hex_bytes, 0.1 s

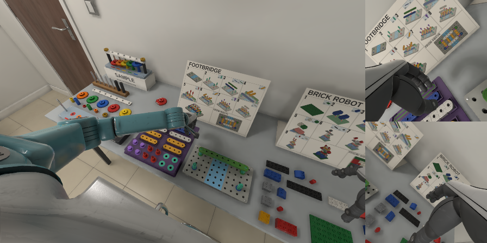R 414 416 104, 0 100 0, 43 0 90, 96, tips 15 -12 123, 21 106 124, 4 106 125. L 33 577 429, 1 100 3, -42 4 -90, 27, tips 15 -25 124, 24 -68 126, 6 -68 125. Base. Camera 670, 0 77 64, 100 0 0

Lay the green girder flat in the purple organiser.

80080080080080080000080080080080080080080080080093C85B7CF800800800B77800800800800800800800800800800800800
